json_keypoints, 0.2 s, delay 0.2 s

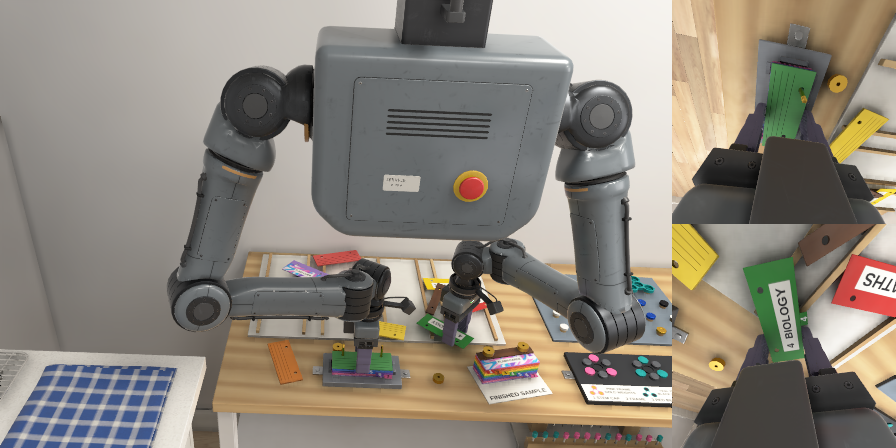R 244 -175 793, 0 0 -100, 76 -65 0, 49. L 138 48 806, 0 0 -100, 100 0 0, 52. Base. Camera -809 143 1692, 86 -2 -51, 0 -100 5
{"right": {"points": [243.3, -174.8, 913.5, 217.5, -152.2, 793.4, 270.0, -197.1, 793.6]}, "left": {"points": [137.8, 47.2, 926.1, 173.8, 47.7, 806.1, 102.3, 47.7, 806.0]}, "base": [0.0, 0.0, 0.000]}

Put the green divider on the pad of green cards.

{"right": {"points": [241.5, -172.0, 958.4, 219.0, -151.5, 838.0, 266.3, -193.6, 838.7]}, "left": {"points": [137.4, 47.1, 930.0, 178.6, 47.6, 810.0, 96.3, 47.8, 810.0]}}
